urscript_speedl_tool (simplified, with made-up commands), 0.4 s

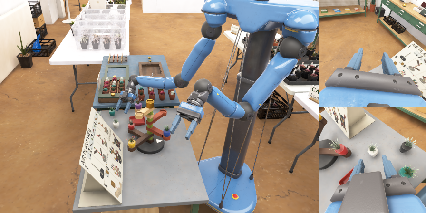R -224 899 1370, -33 64 -70, -90 1 43, 56. L 93 605 772, -44 50 -74, -86 0 51, 56. Base. Camera 989, 1 53 85, 100 -2 0

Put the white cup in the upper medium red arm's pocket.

right: speedl(in_tool([-0.003, 0.001, 0.026, 0.00, 0.01, -0.01]), a=5)
right: rq_move(104)
left: speedl(in_tool([0.000, 0.000, 0.000, 0.00, 0.00, 0.00]), a=5)
left: rq_move(104)
set_base([0.000, 0.000, 0.000])
